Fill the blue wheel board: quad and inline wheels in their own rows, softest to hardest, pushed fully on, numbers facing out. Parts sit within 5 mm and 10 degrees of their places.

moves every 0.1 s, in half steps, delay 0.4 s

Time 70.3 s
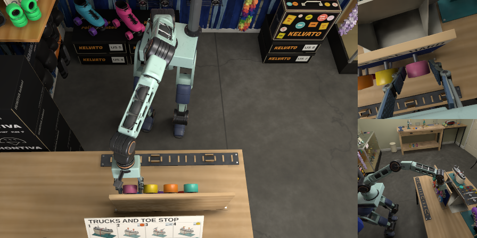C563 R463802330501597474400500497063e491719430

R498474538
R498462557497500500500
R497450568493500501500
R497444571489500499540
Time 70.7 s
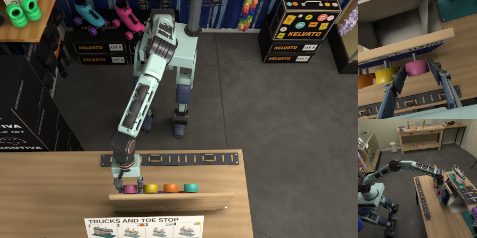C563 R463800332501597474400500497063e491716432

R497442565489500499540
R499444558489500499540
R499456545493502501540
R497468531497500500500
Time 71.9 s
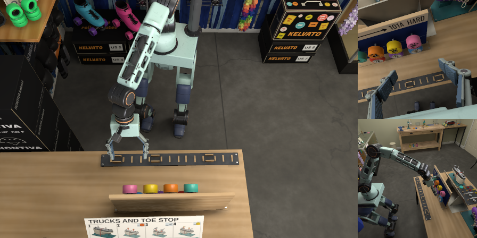C563 R462779356501593462400500497110e495686459

hold
hold
hold
hold
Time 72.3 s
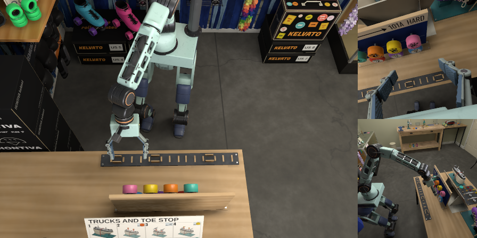C563 R462779357501593462400500497110e495686459

hold
hold
hold
hold
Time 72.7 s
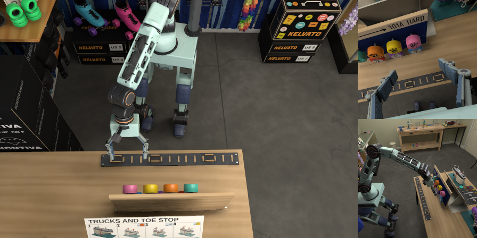C563 R462779357501593462400500497110e494686459

hold
hold
hold
hold
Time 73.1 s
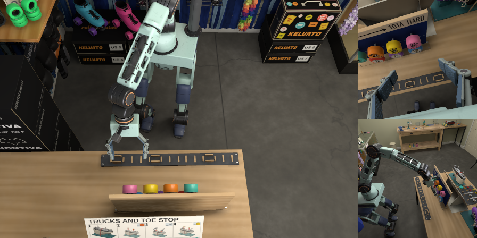C563 R462779357501593462400500497110e495686459

hold
hold
hold
hold
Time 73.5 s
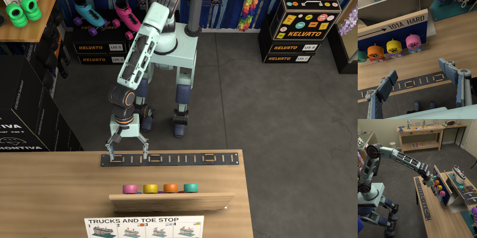C563 R462779357501593462400500497110e495686459

done
